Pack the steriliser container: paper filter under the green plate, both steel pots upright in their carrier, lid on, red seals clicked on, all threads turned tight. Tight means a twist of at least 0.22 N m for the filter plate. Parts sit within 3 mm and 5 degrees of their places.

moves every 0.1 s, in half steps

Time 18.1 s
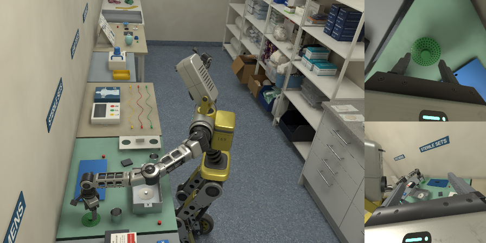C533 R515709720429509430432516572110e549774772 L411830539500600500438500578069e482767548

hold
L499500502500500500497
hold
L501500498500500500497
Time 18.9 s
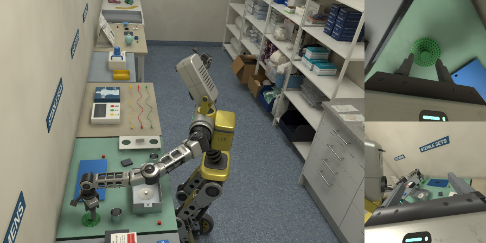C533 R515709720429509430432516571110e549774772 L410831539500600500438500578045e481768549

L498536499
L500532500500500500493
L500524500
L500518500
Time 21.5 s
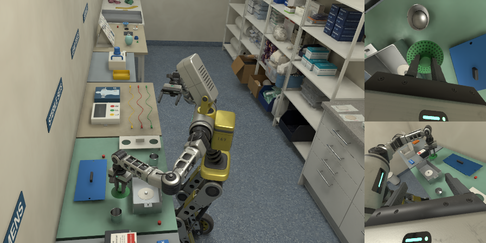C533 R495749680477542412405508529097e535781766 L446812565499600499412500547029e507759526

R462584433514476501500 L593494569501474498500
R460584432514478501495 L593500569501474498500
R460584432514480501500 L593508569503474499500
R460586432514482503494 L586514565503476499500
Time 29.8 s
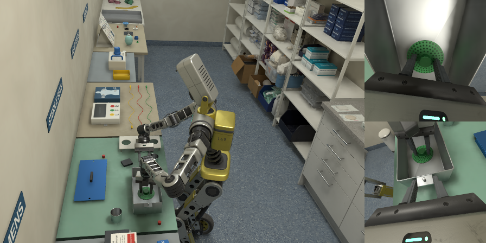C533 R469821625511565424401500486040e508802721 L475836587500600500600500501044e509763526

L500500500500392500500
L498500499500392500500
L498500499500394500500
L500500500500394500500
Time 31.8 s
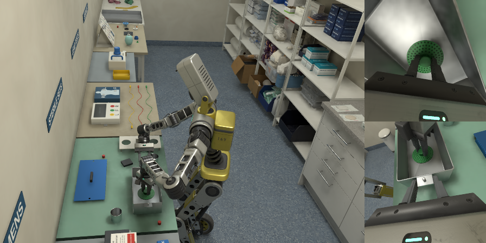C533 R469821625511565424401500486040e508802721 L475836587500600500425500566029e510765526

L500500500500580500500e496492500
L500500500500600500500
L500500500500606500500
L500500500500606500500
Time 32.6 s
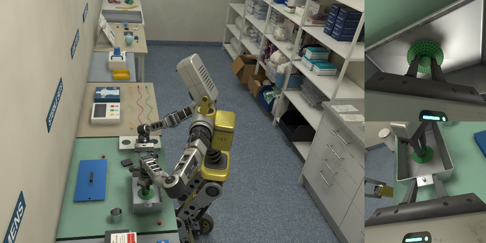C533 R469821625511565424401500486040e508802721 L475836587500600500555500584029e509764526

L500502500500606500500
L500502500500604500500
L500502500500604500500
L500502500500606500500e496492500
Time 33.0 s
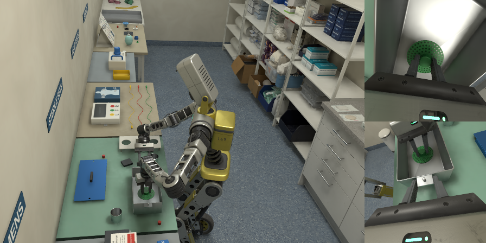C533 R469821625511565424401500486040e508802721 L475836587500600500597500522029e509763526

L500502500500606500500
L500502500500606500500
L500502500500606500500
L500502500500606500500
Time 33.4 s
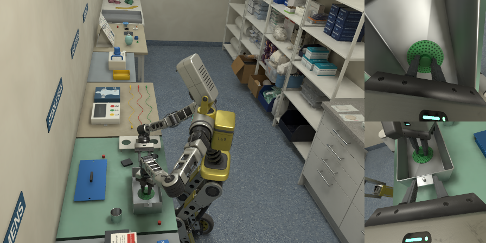C533 R469821625511565424401500486040e508802721 L475837587500600500585500448029e509762526

L500502500500606500500
L500502500500606500500
L500502500500606500500
L500502500500606500500
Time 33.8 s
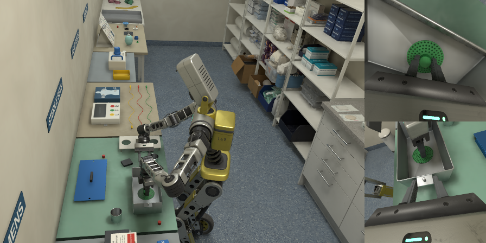C533 R469821625511565424401500486040e508802721 L475837587500600500525500403029e509762526

L500502500500606500500
L500502500500606500500
L500502500500600500500
L500502500500564500500
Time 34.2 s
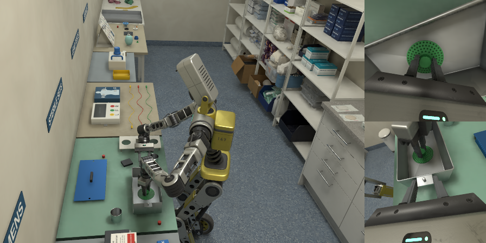C533 R469821625511565424401500486040e508802721 L475837587500600500452500412030e509762526

L500500500500526500500
hold
L500500500
R498500499500500500520
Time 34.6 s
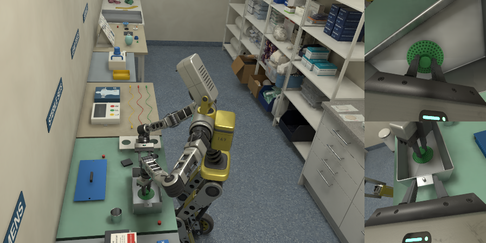C533 R469821625511565424401500486040e508802721 L475837587500600500443500418030e509762526

R497500501
R497500501500502500500
R499500502
R501498503
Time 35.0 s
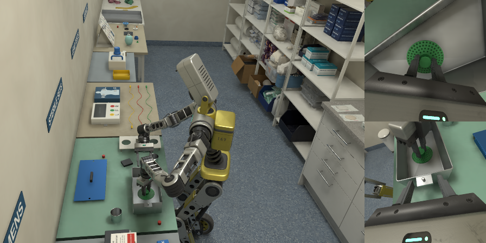C533 R469821625510565424401500487060e508802721 L475837587500600500443500418029e509762526

R499486508e502500501
R499472514
R499466519
R496464526500504500500
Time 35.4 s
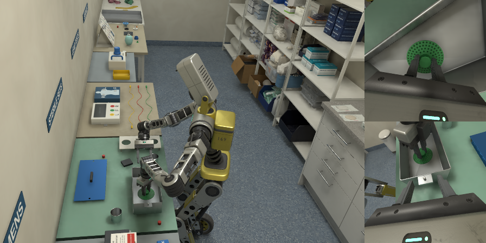C533 R469817627510565424401500487060e508801723 L475837587500600500443500418029e509762526

R490468552507526499500
R483472579512552498500
R483482597513564499500
R485492602514566497497
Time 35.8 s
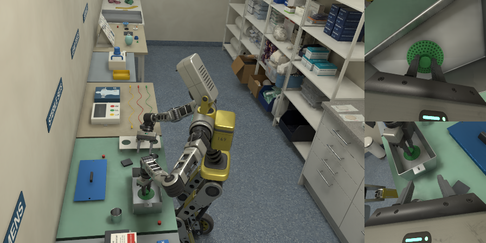C533 R466811643488570429402501518060e513799735 L475837587500600500443500418029e509762526

R484502604515568495500e549500556
R484506605514568493495
R486508606512566492500
R487510609513566490500
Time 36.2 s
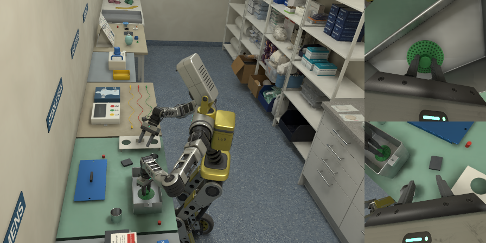C533 R463811665460577450422501562054e523798747 L475837587500600500443500418029e509762526

R487514607512568487500
R489518608510568487496
R490524606507566488500
R489528599505564487500
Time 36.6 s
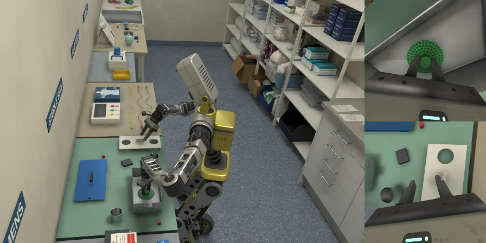C533 R460815688449583478461500592050e529797752 L475837587500600500443500418029e509762526

R489528571504550489500
R491524539503532493500
R496514516501514496500
R499506504
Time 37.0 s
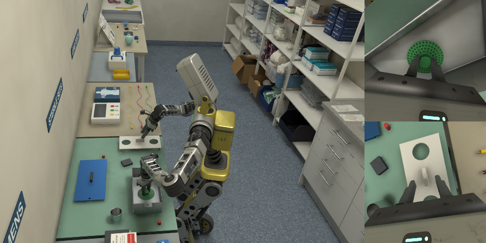C533 R459820698451587493486500599050e531798752 L475837587500600500443500418029e509762526

hold
hold
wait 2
R493520497 L500500500500500500515
R484538496500500500492
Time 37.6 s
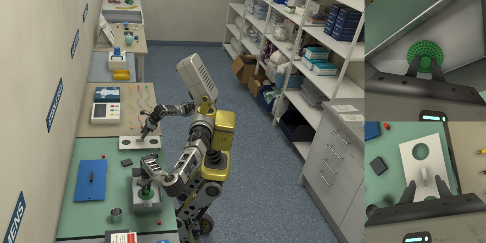C533 R458821698451587493486500599050e531798752 L475837587500600500443500418034e509762526

R484542496
R488532497
R492524499500500500492
R494516500
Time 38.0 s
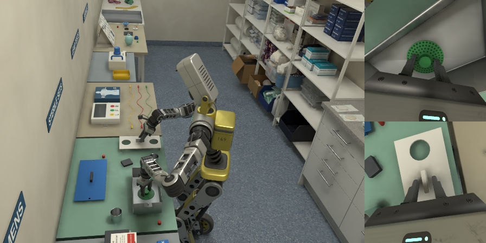C533 R455829698451587493486500599034e531800750 L475837587500600500443500418044e509762526

R496508499500500500492
hold
R500500500499500502495
hold
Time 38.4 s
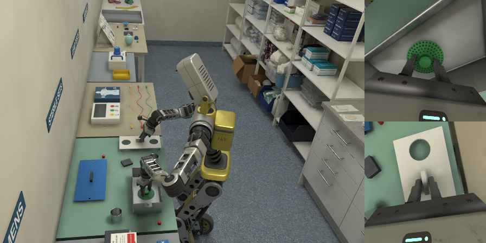C533 R455830697451587493486500599021e532801750 L475837587500600500443500418044e509762526

hold
R500498500
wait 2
R500500500500500500479
hold
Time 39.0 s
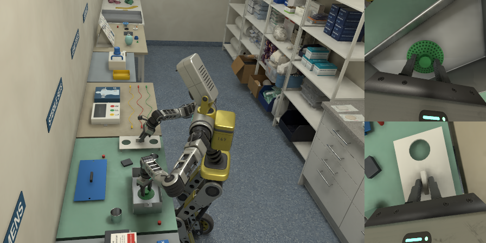C533 R455830697450586493486500599017e532801750 L475837587500600500443500418044e509762526

hold
hold
R500480500 L500492500
R500442500 L500478500
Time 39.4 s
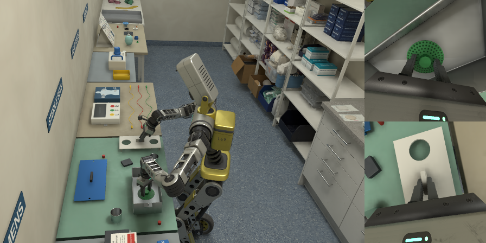C533 R455828697451587493486500599012e531800750 L475836587500600500443500418044e509762526

R498412499 L500460500
R501402498 L500446500
R500404500 L500434500
R500406500e451450510 L500426500
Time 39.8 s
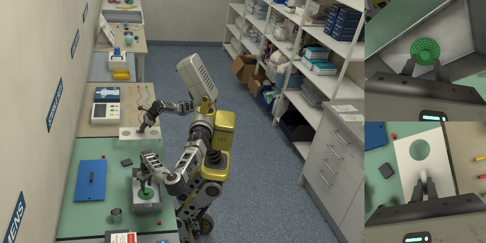C533 R455809697450587493486500599012e523795750 L475826587500600500443500418044e510758525

R500426500e459444516 L500424500
R500464500e480466512 L500428500
R500492500 L500446500
L500474500
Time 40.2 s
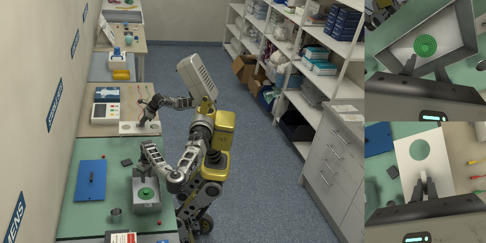C533 R455800697450587493486500599012e518788753 L475811587500600500443500418044e511755524

hold
hold
B500500501
B501500507
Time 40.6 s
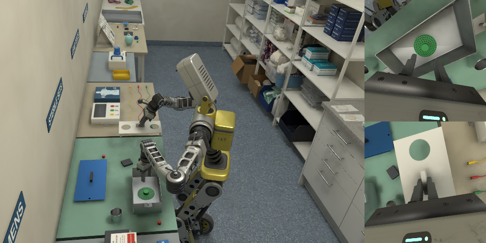C533 R455800697450586493486500599012e518788753 L475810587500600500443500418044e511755524

B503500518
B506500532
L501500498 B508500545
R499498497 B510501556
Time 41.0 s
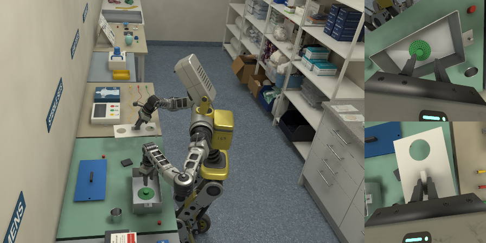C533 R447800686451587487476500597012e507788749 L479810578500600500452500412044e520755521

R499498497502498501500 L503500499500498500500 B512501565
B513501572
L501500498 B514501576
B514501577
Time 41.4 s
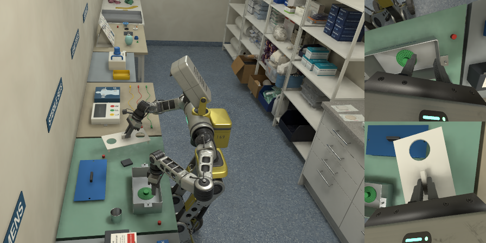C533 R436800661455586478455499589012e481788736 L490810562500600500473500404044e541754515

B514501576
B514501572
B512501566
B511500558
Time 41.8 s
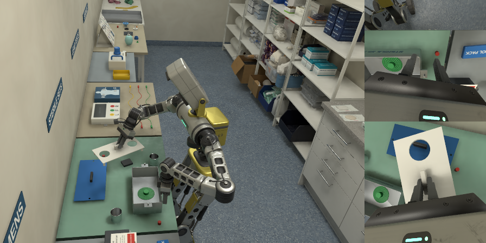C533 R429800635461587469437499578012e458788717 L503810550500600500493500400044e564754514

B509500548
L499500502 B507500536
B504500523
R501498503 B501500510
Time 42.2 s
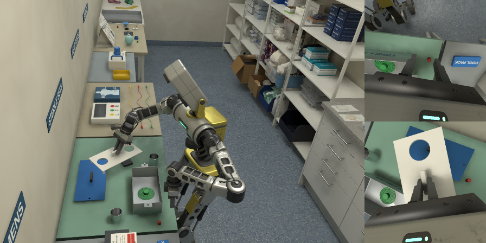C533 R429800623464587465430499571012e447788705 L510810545500600500503500400044e575755516

R500500504 L497500501500502500500
hold
hold
R500498500500502500500
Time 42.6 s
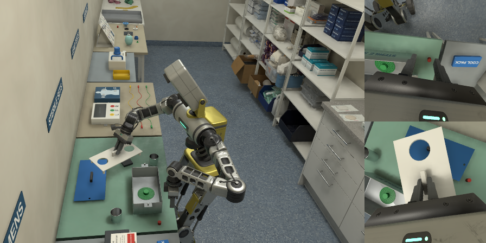C533 R429800623464587465430499572012e448788705 L510810545500600500502500400044e576755516

R500498500
hold
hold
R519488484500488500500 L500492500500484496500
R539478466500474500500 L501482498502466490500
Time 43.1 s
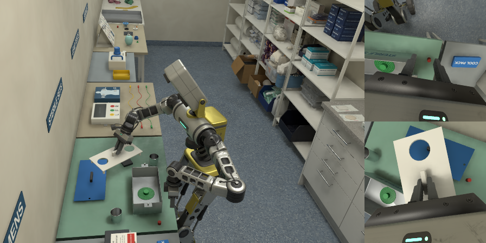C533 R430799622465587464429500570012e447787704 L510810545501600500506500400044e575755515

R565478446500462500500 L501470498503450486500
R581486431500454500500 L499464497505438483500
R592494425500448500500 L494464493507432481500
R593500423498446499500 L491466490509430482500
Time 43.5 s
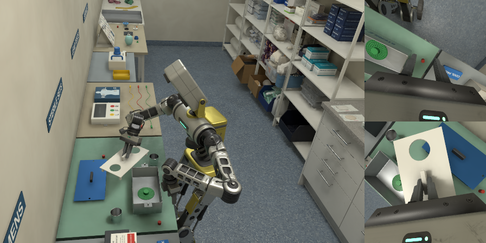C533 R446796609477587455410499544012e445787693 L509803545512599507547500412044e570755515

R592506425498448499500 L486470488511430483500
R592510427498448499500 L482474486514430486500
R591518429500448500500 L477480482515430489500
R587524433500450500500 L475484481517430490500
